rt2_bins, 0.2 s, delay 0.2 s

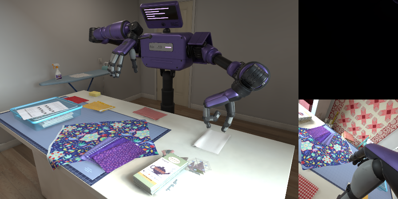R 660 63 308, 0 0 -100, 100 0 0, 168, tips 26 -18 216, 37 182 218, 7 183 219, -22 184 213, -49 181 180. L 703 763 96, -1 -1 -100, -8 100 -1, 32, tips 26 -41 218, 26 -122 219, 11 -76 130, -17 -70 116, -37 -69 104. Camera 1711 1101 591, -74 -59 -32, -62 79 -2

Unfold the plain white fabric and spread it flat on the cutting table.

0 128 128 128 128 128 128 0 128 128 128 128 128 128 128 128 128 128 128 128 128 128 128 129 128 104 128 127 129 208 128 128 128 128 128 128 128 128 128 128 128 128 128 128 128
